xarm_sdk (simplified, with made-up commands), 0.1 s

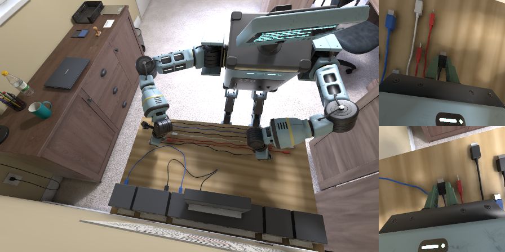R 460 -538 31, 1 -50 -87, -100 -2 0, 19. L 466 88 31, 1 50 -86, 100 -3 0, 19. Base. Camera 842 -183 932, -48 -15 -86, -16 98 -8
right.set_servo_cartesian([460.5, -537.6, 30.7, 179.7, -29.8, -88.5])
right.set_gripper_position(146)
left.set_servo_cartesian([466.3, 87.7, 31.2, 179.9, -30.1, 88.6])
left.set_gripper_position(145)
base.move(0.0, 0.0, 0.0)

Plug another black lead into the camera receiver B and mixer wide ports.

right.set_servo_cartesian([469.4, -514.3, 61.7, 179.7, -29.8, -84.5])
right.set_gripper_position(0)
left.set_servo_cartesian([474.1, 92.3, 62.2, 179.9, -30.1, 84.6])
left.set_gripper_position(0)
base.move(0.0, 0.1, 0.0)
